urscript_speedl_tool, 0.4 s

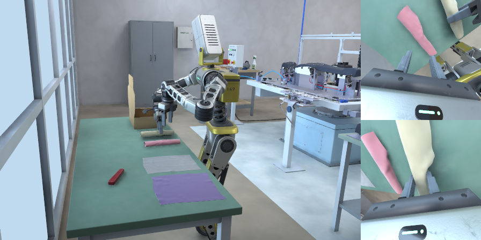R -113 544 1844, 10 93 -34, -24 36 90, 30. L -66 438 1681, -4 98 17, 57 -12 81, 46. Base. Camera 580, 0 25 97, 100 -2 0

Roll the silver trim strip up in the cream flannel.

speedl(in_tool([0.002, 0.021, 0.014, -0.33, 0.01, 0.00]), a=5) # right
rq_move(201) # right
speedl(in_tool([0.000, 0.000, 0.000, 0.00, 0.00, 0.00]), a=5) # left
rq_move(148) # left
set_base([0.000, 0.000, 0.000])
